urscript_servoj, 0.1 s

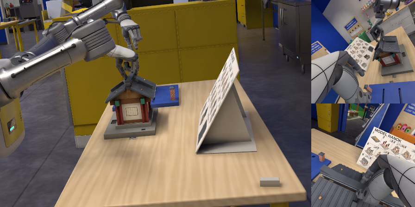R joints 112 12 -77 102 68 -87 126, 516 274 182, 3 25 -97, 99 -10 0, 6, tips 16 34 134, 18 64 135, 7 49 68, -11 46 60. L joints 65 95 -44 56 144 -99 -70, 528 629 239, 12 -25 -96, -41 87 -28, 28, tips 14 -20 134, 16 -82 135, 7 -47 80, -11 -43 71. Torso joints 524. Base. Camera 600 -1398 536, 0 96 -27, 99 -3 -11
servoj([1.9494, 0.2147, -1.3392, 1.7768, 1.1869, -1.5205, 2.2009]) # right
rq_move(240) # right
set_thumb([0.016, 0.034, 0.134]) # right
set_index([0.018, 0.064, 0.135]) # right
set_middle([0.007, 0.049, 0.068]) # right
set_ring([-0.011, 0.046, 0.060]) # right
servoj([1.1407, 1.6657, -0.7744, 0.9842, 2.5101, -1.7304, -1.2234]) # left
rq_move(186) # left
set_thumb([0.014, -0.020, 0.134]) # left
set_index([0.016, -0.082, 0.135]) # left
set_middle([0.007, -0.047, 0.080]) # left
set_ring([-0.011, -0.043, 0.071]) # left
set_torso([0.524])
set_base([0.000, 0.000, 0.0000])

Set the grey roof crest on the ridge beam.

servoj([1.9466, 0.2141, -1.3418, 1.7765, 1.1847, -1.5188, 2.2008]) # right
rq_move(255) # right
set_thumb([0.017, 0.042, 0.132]) # right
set_index([0.019, 0.056, 0.133]) # right
set_ring([-0.011, 0.046, 0.061]) # right
servoj([1.1417, 1.6640, -0.7743, 0.9817, 2.5089, -1.7318, -1.2235]) # left
set_thumb([0.013, -0.020, 0.134]) # left
